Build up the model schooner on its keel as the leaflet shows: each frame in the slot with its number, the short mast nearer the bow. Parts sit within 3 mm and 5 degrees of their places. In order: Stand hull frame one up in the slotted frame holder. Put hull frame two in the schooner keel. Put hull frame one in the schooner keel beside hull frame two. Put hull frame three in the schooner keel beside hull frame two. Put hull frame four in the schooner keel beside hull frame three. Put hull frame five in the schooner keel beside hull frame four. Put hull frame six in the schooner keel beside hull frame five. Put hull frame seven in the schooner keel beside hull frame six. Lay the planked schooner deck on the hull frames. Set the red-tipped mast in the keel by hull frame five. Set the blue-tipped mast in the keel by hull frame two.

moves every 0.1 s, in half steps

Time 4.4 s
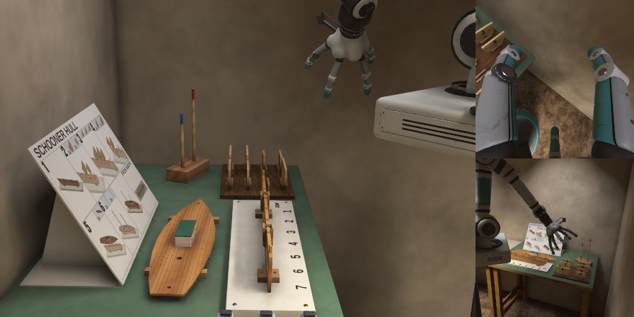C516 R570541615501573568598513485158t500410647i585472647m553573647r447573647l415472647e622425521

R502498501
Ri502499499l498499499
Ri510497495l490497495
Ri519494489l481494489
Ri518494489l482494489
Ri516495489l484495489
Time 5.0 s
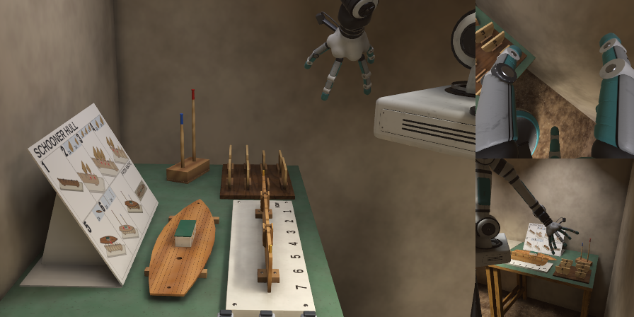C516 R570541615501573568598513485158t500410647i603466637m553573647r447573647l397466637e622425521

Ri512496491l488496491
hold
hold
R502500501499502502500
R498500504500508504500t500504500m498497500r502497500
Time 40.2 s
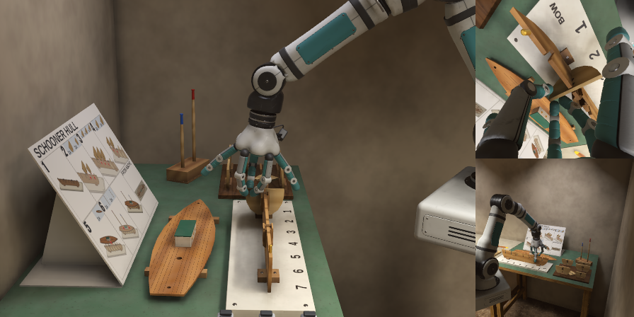C516 R508599542485599499499499400019t500482647i608465633m509514645r489514647l391464633e604484530

R501470498
R501452503500504500500t500498500i502499498m502502501r499502500
R510454518504514502500t500495500m502503500r497504500l498499498
R516468536505524504500t500495500r497504500
R520484547505532504500r498503500
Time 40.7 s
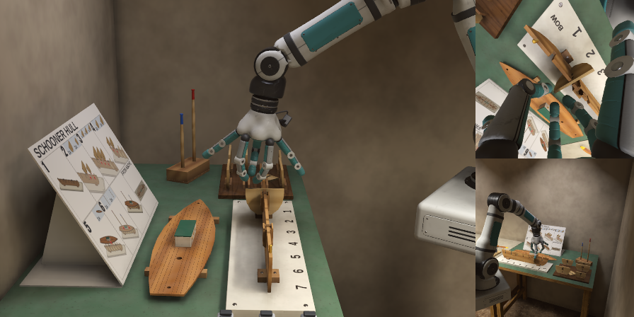C516 R509591546484599503490501401027t500478647i612464629m513518647r487517647l388463630e609482530

R520492551506536507500m500501500l499500499
R522498552506536505500
R523498550506536505500
R523500550506536505500
R522500552506538505500
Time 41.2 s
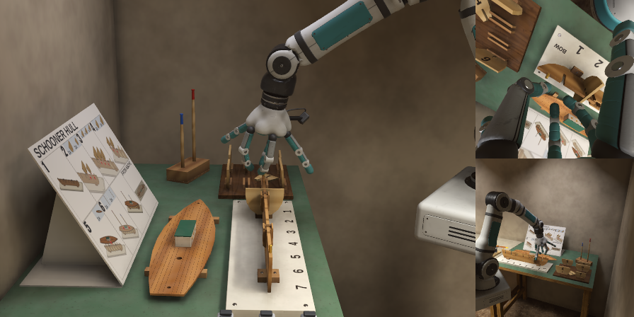C516 R514590559481597514457505410030t500477647i612464629m514519647r486518647l387463629e613480531

R520498551508538506500
R522498552508536506500
R522498552506536507500
R520496551506536507500
R520498551506536505500
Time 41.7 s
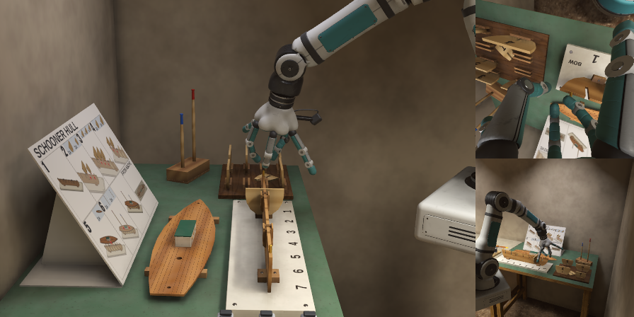C516 R519590572482595524432506427030t500477647i612464629m514519647r486518647l387463629e615480533

R522498552506536505500
R522498552506538505500
R520498551508538506500
R520500551508536506500
R522498552506536505500
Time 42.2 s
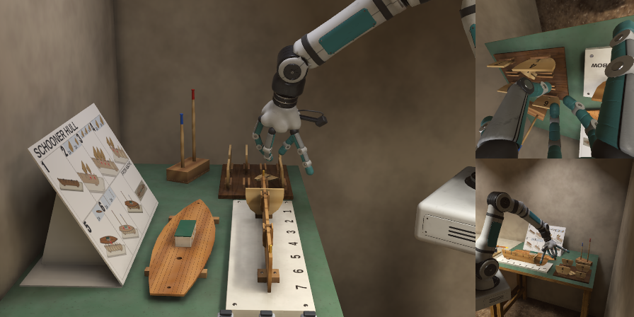C516 R525590588488593536409505458030t500477647i612464629m514519647r486518647l387463629e614480535

R522498552506536505500
R520498551506536505500
R520498551506536505500
R520498551506536505500
R518498541506530505500
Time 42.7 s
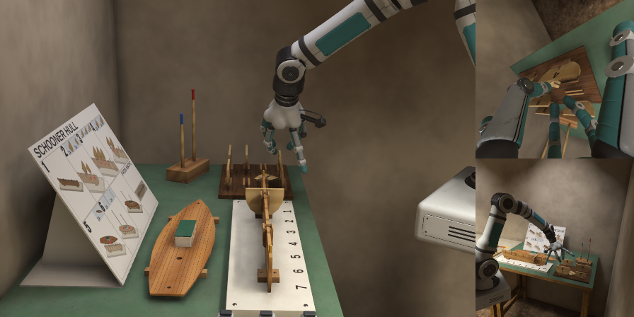C516 R530590602497590543400502490030t500477647i612464629m514519647r486518647l387463629e612482538

R514498531505522504500
R509498515
R505498504502504501500
R502498501
R502498501500500500500
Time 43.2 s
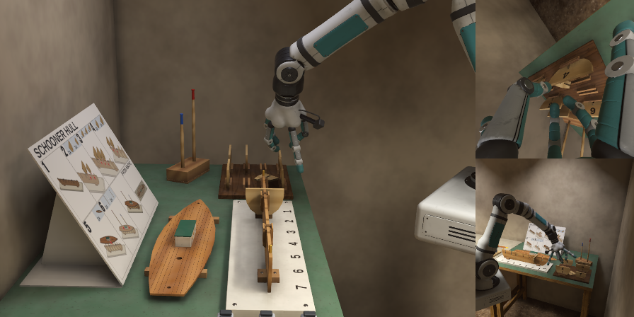C516 R532590606500589546400500501030t500477647i612464629m514519647r486518647l387463629e611482540

hold
R503502499
R501522498
R501542498
R502552501
